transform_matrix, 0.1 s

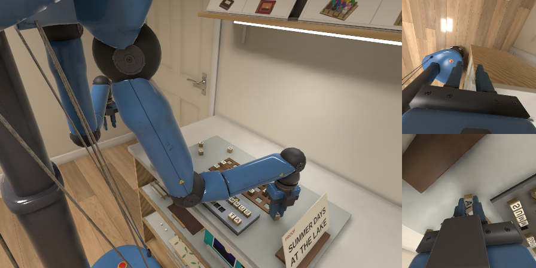R 470 -392 881, 0 0 -100, -90 44 0, 20. L 249 459 919, 0 0 -100, 100 0 0, 34. Base. Camera -104 -613 1502, 59 63 -51, 75 -66 4
right matrix: -0.440 -0.898 -0.001 0.470 -0.898 0.440 0.001 -0.392 0.000 0.001 -1.000 0.881; gripper: 0.020
left matrix: -0.003 1.000 0.002 0.249 1.000 0.003 -0.004 0.459 -0.004 0.002 -1.000 0.919; gripper: 0.034
base: 0.000 0.000 0.000

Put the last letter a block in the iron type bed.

right matrix: -0.440 -0.898 0.001 0.470 -0.898 0.440 0.000 -0.392 -0.001 -0.001 -1.000 0.881; gripper: 0.000
